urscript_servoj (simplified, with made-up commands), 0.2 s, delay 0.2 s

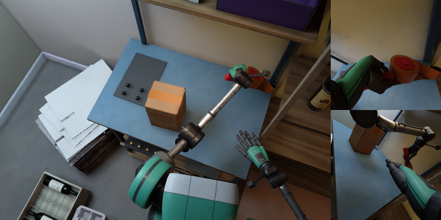R joints 47 65 -55 132 65 -35 4, 413 -46 129, 19 31 -93, 50 79 36, 28, tips 56 104 74, 26 141 101, 4 153 102, -17 142 102, -40 123 85. L joints 71 -5 -13 56 -14 -89 54, 717 149 202, 12 -15 -98, -76 -65 1, 16, tips 15 -25 124, 22 -56 126, 1 -54 122, -12 -52 120, -28 -53 109. Torso joints 242. Base. Camera -17 0 1448, 29 28 -92, 56 -83 -8
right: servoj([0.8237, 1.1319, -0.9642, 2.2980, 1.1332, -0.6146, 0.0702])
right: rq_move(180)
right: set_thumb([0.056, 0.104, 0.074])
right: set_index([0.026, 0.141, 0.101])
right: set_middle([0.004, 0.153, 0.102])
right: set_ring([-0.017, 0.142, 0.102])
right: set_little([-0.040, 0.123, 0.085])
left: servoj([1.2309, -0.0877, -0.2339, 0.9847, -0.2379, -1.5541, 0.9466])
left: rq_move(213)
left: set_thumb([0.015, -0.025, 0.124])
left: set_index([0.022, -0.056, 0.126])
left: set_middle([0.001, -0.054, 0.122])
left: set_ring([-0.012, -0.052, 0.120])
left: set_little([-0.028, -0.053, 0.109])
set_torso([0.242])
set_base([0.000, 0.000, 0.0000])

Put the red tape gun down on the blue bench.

right: servoj([0.8221, 1.1369, -0.9634, 2.3028, 1.1334, -0.6123, 0.0717])
right: set_thumb([0.056, 0.103, 0.075])
right: set_index([0.027, 0.144, 0.097])
right: set_middle([0.005, 0.153, 0.103])
right: set_ring([-0.017, 0.145, 0.098])
left: servoj([1.2469, -0.0411, -0.2664, 0.8217, -0.1177, -1.3462, 0.8847])
left: rq_move(253)
left: set_thumb([0.015, -0.062, 0.109])
left: set_index([0.020, -0.040, 0.119])
left: set_middle([0.005, -0.039, 0.115])
left: set_ring([-0.012, -0.049, 0.119])
set_base([0.000, 0.000, 0.0001])
